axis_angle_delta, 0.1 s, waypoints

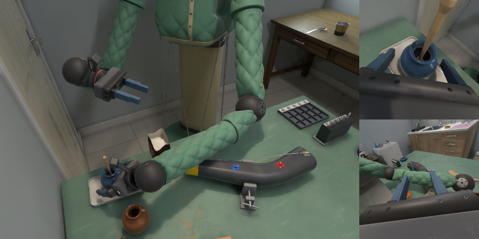R 719 100 319, -11 97 -22, 99 11 0, 50. L 863 32 45, -6 -82 -58, -100 7 1, 110. Camera 1201 445 719, -69 -31 -65, -40 92 -2

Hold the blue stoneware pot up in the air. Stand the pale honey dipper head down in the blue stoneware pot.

right position: 0.0 0.0 0.0; rotation: -0.06 0.73 -0.68 0.2
left position: 0.3 4.3 3.9; rotation: -0.84 -0.05 0.54 0.5
